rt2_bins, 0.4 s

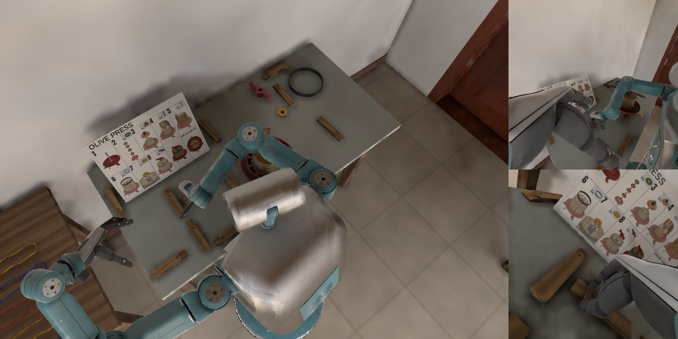R 514 60 757, -1 0 -100, 99 -11 -1, 13, tips 15 26 124, 15 65 125, 7 43 72. L 362 324 1165, -41 -58 -71, -82 57 0, 96, tips 15 12 123, 21 -106 124, 4 -106 125. Base. Camera -36 246 2107, 30 -31 -90, -70 -71 1

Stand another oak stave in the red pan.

0 128 126 136 128 128 128 255 128 130 128 129 127 128 128 128 126 128 128 128 128 128 128 0 128 128 128 128 128 128 128 128 128 128 128 128
